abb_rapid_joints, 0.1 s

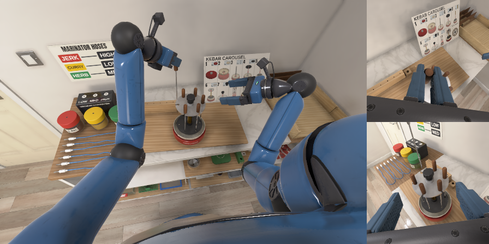R joints 44 21 128 73 -114 146, 475 -331 1278, 62 61 -49, 70 -71 0, 94. L joints -29 50 100 21 -104 166, 604 -163 1365, 42 -63 -65, -84 -54 -1, 15. Torso joints 793. Base. Camera 99 -24 1709, 56 -19 -81, -32 -95 0
T_ROB_R: MoveAbsJ [44.5,21.3,128.1,73.5,-114.3,145.9], vmax, fine, tool0;
T_ROB_R: g_MoveTo 94.0;
T_ROB_L: MoveAbsJ [-28.8,50.3,100.0,21.3,-103.5,165.5], vmax, fine, tool0;
T_ROB_L: g_MoveTo 15.4;
Set_torso [793.0];
Set_base [0.0,0.0,0.0];

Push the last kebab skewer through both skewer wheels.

T_ROB_R: MoveAbsJ [44.4,21.3,128.0,73.3,-114.2,145.8], vmax, fine, tool0;
T_ROB_L: MoveAbsJ [-29.2,49.0,101.2,21.5,-103.8,165.7], vmax, fine, tool0;
T_ROB_L: g_MoveTo 7.3;
Set_base [0.0,0.1,0.0];
